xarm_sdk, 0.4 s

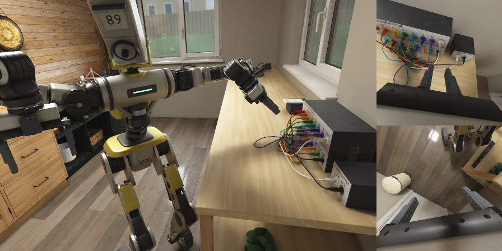R 314 -343 260, 0 0 -100, 0 100 0, 110. L 424 376 237, 52 49 -70, 69 -73 0, 28. Base. Camera 881 -295 507, -78 49 -38, 56 83 -6
right.set_servo_cartesian([314.2, -343.4, 259.9, -180.0, 0.0, 179.9])
right.set_gripper_position(850)
left.set_servo_cartesian([424.1, 376.3, 237.0, -180.0, -45.8, 43.3])
left.set_gripper_position(218)
base.move(0.0, 0.0, 0.0)

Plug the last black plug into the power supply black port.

finish()
